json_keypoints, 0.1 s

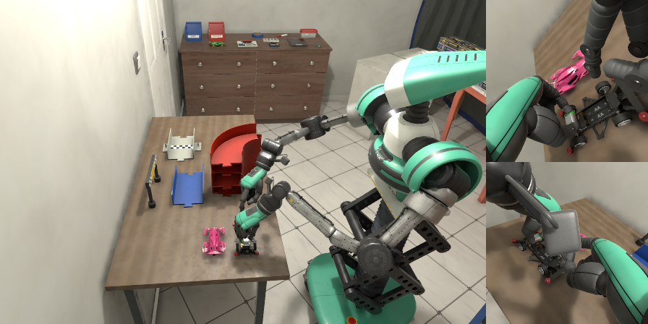R 548 21 916, -9 34 -94, 90 43 7, 0, tips 33 78 95, 29 109 121, 5 41 64, -10 37 59, -22 37 55. L 590 144 885, 2 15 -99, -100 -4 -3, 8, tips 15 -30 124, 16 -62 126, 7 -45 63, -10 -43 56, -22 -41 51. Base. Camera 669 899 1763, -7 -80 -59, -100 7 2
{"right": {"points": [558.1, -19.7, 1028.7, 538.7, 16.3, 915.4, 556.7, 24.9, 916.8], "thumb": [32.6, 77.8, 94.7], "index": [29.1, 109.3, 121.4], "middle": [5.5, 40.6, 64.3], "ring": [-10.0, 37.3, 59.1], "little": [-21.9, 37.0, 54.5]}, "left": {"points": [587.4, 125.5, 1003.4, 576.2, 143.1, 884.4, 604.1, 144.1, 885.2], "thumb": [15.3, -30.4, 124.3], "index": [15.6, -62.0, 125.5], "middle": [6.8, -44.7, 62.9], "ring": [-10.1, -43.0, 56.4], "little": [-21.7, -41.3, 51.3]}, "base": [0.0, 0.0, 0.000]}

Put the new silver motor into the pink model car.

{"right": {"thumb": [32.5, 78.0, 94.5], "index": [29.2, 109.4, 121.3], "middle": [5.5, 40.6, 64.2], "ring": [-9.8, 37.1, 59.3], "little": [-21.7, 37.0, 54.5]}, "left": {"points": [587.1, 123.6, 997.2, 580.1, 140.5, 878.2, 600.1, 141.3, 878.8], "thumb": [20.0, -65.6, 108.4], "index": [22.2, -27.1, 107.6], "ring": [-10.6, -42.6, 56.0], "little": [-21.3, -41.3, 51.3]}, "base": [0.0, 0.1, 0.000]}
